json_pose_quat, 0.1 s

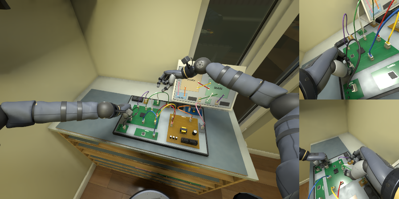R 598 -125 232, -27 58 -77, 91 42 0, 16, tips 15 25 124, 15 69 125, 6 43 74, -10 40 66, -21 39 60. L 539 63 67, -3 -17 -98, -94 34 -3, 2, tips 16 -35 124, 16 -60 125, 7 -45 63, -10 -43 56, -22 -41 51. Base. Camera 129 -9 626, 70 -8 -71, -11 -99 0
{"right": {"position": [0.598, -0.125, 0.232], "rotation": [0.286, -0.507, -0.792, -0.185], "gripper": 0.016, "thumb": [0.015, 0.025, 0.124], "index": [0.015, 0.069, 0.125], "middle": [0.006, 0.043, 0.074], "ring": [-0.010, 0.040, 0.066], "little": [-0.021, 0.039, 0.060]}, "left": {"position": [0.539, 0.063, 0.067], "rotation": [0.062, 0.573, -0.815, 0.063], "gripper": 0.002, "thumb": [0.016, -0.035, 0.124], "index": [0.016, -0.060, 0.125], "middle": [0.007, -0.045, 0.063], "ring": [-0.010, -0.043, 0.056], "little": [-0.022, -0.041, 0.051]}, "base": [0.000, 0.000, 0.000]}

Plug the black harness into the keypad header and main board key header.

{"right": {"position": [0.600, -0.124, 0.232], "rotation": [0.287, -0.507, -0.791, -0.185], "thumb": [0.016, 0.025, 0.124], "index": [0.015, 0.067, 0.125]}, "left": {"position": [0.539, 0.065, 0.058], "rotation": [0.045, 0.570, -0.816, 0.090], "gripper": 0.000, "thumb": [0.020, -0.070, 0.106], "index": [0.023, -0.027, 0.107], "ring": [-0.010, -0.043, 0.055], "little": [-0.021, -0.041, 0.051]}}
